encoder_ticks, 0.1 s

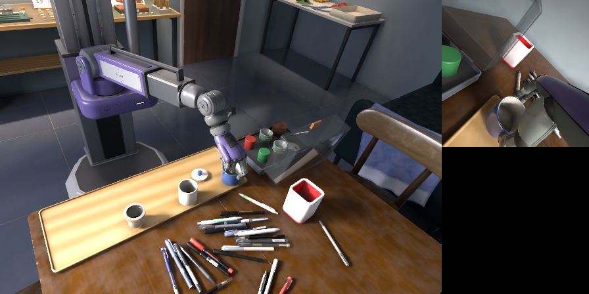R joints -17 97 133 -4 -61 7, 739 213 57, 0 0 -100, 98 19 0, 61, tips 15 9 122, 23 85 123, 6 85 123, -9 31 75, -17 31 67. Torso joints 428. Base. Camera 1216 -217 682, -61 47 -64, 54 84 10
1857,3157,133,2005,1358,2122,61,15,9,122,23,85,123,6,85,123,-9,31,75,-17,31,67,428,0,0,2048

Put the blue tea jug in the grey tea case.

1857,3185,137,2009,1330,2114,46,15,24,121,23,75,123,6,74,122,-9,30,71,-16,31,63,429,0,0,2048
